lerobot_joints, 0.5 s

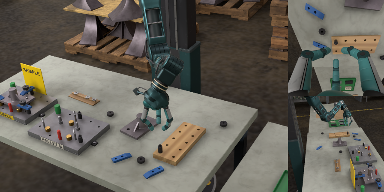R joints -45 26 89 -40 -101 -116, 449 265 151, 0 -1 -100, -85 53 0, 35, tips 0 -26 152, 22 13 152, -22 13 152. Torso joints 811. Base. Camera 1520 1020 1080, -68 -51 -52, -56 82 -8
{"j1.pos": -44.6, "j2.pos": 26.0, "j3.pos": 88.7, "j4.pos": -39.8, "j5.pos": -100.7, "j6.pos": -116.2, "grip.pos": 23, "thumb_x.pos": 0.0, "thumb_y.pos": -25.7, "thumb_z.pos": 152.3, "index_x.pos": 22.1, "index_y.pos": 12.8, "index_z.pos": 152.2, "middle_x.pos": -22.2, "middle_y.pos": 12.8, "middle_z.pos": 152.1, "t1.pos": 811.2, "forward.pos": 0.0, "left.pos": 0.0, "turn_left.pos": 0.0}

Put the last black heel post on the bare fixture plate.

{"j1.pos": -44.6, "j2.pos": 26.0, "j3.pos": 88.9, "j4.pos": -39.8, "j5.pos": -100.9, "j6.pos": -116.3, "grip.pos": 23, "thumb_x.pos": 0.0, "thumb_y.pos": -25.2, "thumb_z.pos": 152.5, "index_x.pos": 21.5, "index_y.pos": 12.6, "index_z.pos": 152.3, "middle_x.pos": -22.4, "middle_y.pos": 12.6, "middle_z.pos": 152.0, "t1.pos": 769.8, "forward.pos": 0.0, "left.pos": 0.0, "turn_left.pos": 0.0}
